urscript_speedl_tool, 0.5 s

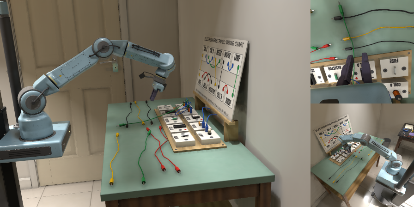R -38 383 1601, -44 90 -6, -15 -1 99, 21. Base. Camera 1304, -1 25 97, 100 6 0

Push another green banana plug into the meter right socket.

speedl(in_tool([0.150, -0.055, 0.185, 0.04, 0.71, -0.04]), a=5)
rq_move(182)
set_base([0.000, 0.000, 0.000])
